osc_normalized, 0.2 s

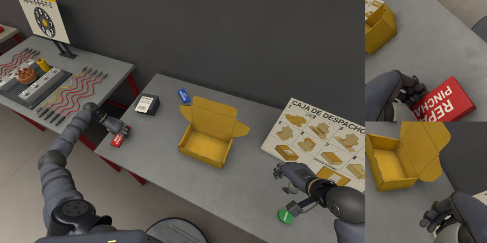R 470 -290 1053, 0 0 -100, 76 64 0, 27, tips 15 25 124, 21 68 126, 4 67 125, -13 68 121, -28 70 109. L 456 512 815, 0 0 -100, -8 100 0, 52, tips 16 -15 124, 21 -81 125, 4 -82 125, -13 -81 122, -27 -80 109. Base. Camera 196 -112 1702, 46 31 -83, 45 -89 -8

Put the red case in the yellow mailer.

[0.000, 0.000, 0.000, 0.000, 0.000, 0.000, 0.44, 0.000, 0.000, 0.000, 0.000, 0.000, 0.000, 0.000, 0.000, 0.000, 0.000, 0.000, 0.000, 0.000, 0.000, 0.000, 0.000, 0.000, 0.000, 0.000, 0.000, 0.000, 0.23, -0.002, -0.009, 0.001, 0.002, 0.017, 0.000, 0.000, 0.014, 0.002, 0.000, 0.000, 0.000, -0.001, 0.019, 0.000, 0.000, 0.000, 0.000]
